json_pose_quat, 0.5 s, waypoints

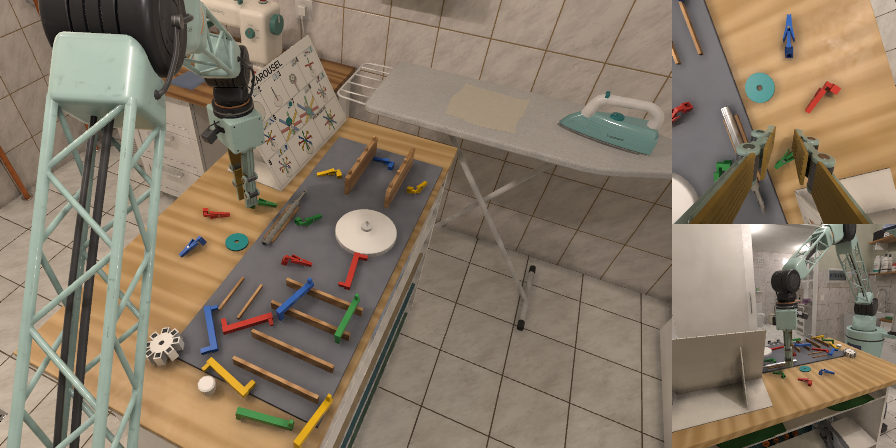R 879 167 921, -7 -5 -100, 62 78 -8, 29. Base. Camera 70 -247 1726, 68 15 -72, 24 -97 3
{"arm": {"position": [0.879, 0.167, 0.921], "rotation": [0.024, -0.327, -0.944, 0.034], "gripper": 0.029}, "base": [0.000, 0.000, 0.000]}

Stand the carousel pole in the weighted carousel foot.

{"arm": {"position": [0.903, 0.068, 0.925], "rotation": [-0.004, -0.112, -0.994, 0.000]}}
